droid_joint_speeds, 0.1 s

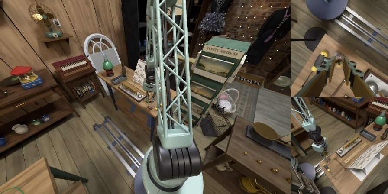R joints 41 36 134 -5 10 -153, 436 -365 898, -1 -1 -100, 90 44 -1, 24. Torso joints 165. Base. Camera 34 150 1598, 48 -53 -70, -74 -67 0

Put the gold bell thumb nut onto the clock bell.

[-0.14, 0.05, -0.39, 0.14, 0.31, -0.11, 1.00, 0.000, 0.000, 0.000, 0.00]
